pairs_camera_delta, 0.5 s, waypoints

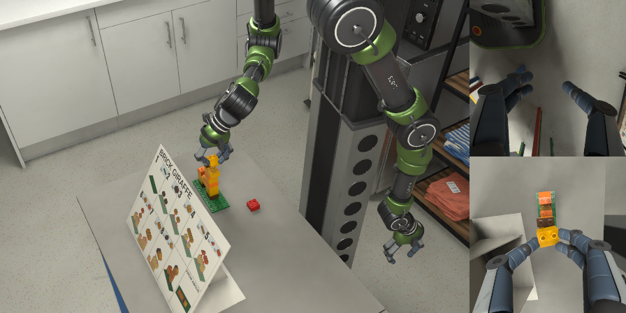R -65 9 1460, -7 60 80, 89 -32 33, 24, tips 0 -20 144, 12 23 146, -12 19 145. L 537 319 1559, 3 73 68, 98 -16 12, 46, tips 0 32 145, 12 -31 147, -12 -31 147. Base. Camera 1985, -2 -73 -68

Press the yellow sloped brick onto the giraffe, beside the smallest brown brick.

R: position x=-4 y=+3 z=+0 rotation rx=-2.8 ry=+10.3 rz=-3.7 grip=-15 thumb thumb_x=+0 thumb_y=+15 thumb_z=-5 index index_x=+0 index_y=-19 index_z=-7 middle middle_x=+0 middle_y=-11 middle_z=-4 | L: position x=+0 y=+0 z=+0 rotation rx=+0.1 ry=+0.7 rz=+0.2 grip=-1 thumb thumb_x=+0 thumb_y=+0 thumb_z=+0 index index_x=+0 index_y=+0 index_z=+0 middle middle_x=+0 middle_y=+0 middle_z=+0 | base forward=+0 left=+0 turn_left=+0.0
